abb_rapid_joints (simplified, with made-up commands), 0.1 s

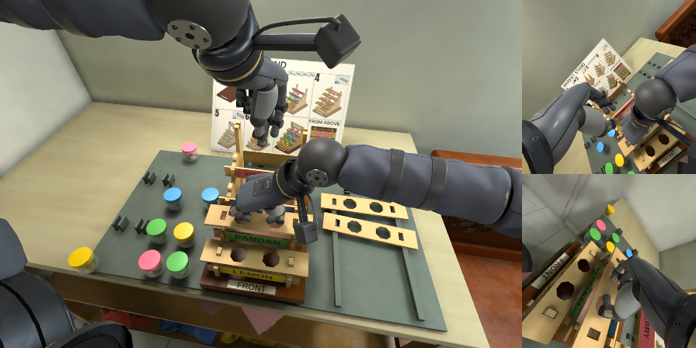R joints 86 9 -94 100 85 -50 -17, 405 149 920, 18 1 -98, -25 97 -4, 17, tips 17 24 107, 17 68 108, 6 45 63, -10 43 56, -22 42 51. L joints 138 47 -104 130 -88 81 -98, 418 141 1140, 0 1 -100, -100 0 0, 13, tips 14 -33 124, 24 -61 125, 6 -61 125, -10 -40 66, -22 -39 59. Torso joints 664. Base. Head 22 46. Camera 125 30 1376, 64 26 -72, 38 -93 0
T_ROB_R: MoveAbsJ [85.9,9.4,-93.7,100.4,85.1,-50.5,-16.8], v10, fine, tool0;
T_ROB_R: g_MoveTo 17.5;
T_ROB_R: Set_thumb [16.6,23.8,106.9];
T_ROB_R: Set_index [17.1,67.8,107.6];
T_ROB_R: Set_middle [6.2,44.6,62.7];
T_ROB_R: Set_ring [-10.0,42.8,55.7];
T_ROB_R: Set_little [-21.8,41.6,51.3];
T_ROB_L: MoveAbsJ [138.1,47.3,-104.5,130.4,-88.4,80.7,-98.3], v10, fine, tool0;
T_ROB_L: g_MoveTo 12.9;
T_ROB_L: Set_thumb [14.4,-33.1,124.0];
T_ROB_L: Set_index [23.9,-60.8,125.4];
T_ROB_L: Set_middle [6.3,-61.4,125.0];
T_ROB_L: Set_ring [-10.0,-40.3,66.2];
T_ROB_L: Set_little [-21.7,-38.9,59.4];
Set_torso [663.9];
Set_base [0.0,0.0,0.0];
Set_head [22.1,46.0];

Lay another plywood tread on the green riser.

T_ROB_R: MoveAbsJ [85.4,9.4,-94.1,100.1,84.4,-50.0,-16.7], v30, fine, tool0;
T_ROB_R: g_MoveTo 2.5;
T_ROB_R: Set_thumb [16.2,30.6,104.0];
T_ROB_R: Set_index [18.3,58.8,104.1];
T_ROB_R: Set_ring [-10.1,42.6,55.6];
T_ROB_R: Set_little [-21.3,41.2,51.7];
T_ROB_L: g_MoveTo 13.1;
T_ROB_L: Set_thumb [14.6,-33.6,124.0];
T_ROB_L: Set_index [23.9,-60.7,125.4];
T_ROB_L: Set_middle [6.3,-61.1,125.8];
T_ROB_L: Set_ring [-10.1,-40.4,65.7];
T_ROB_L: Set_little [-21.4,-38.8,59.4];
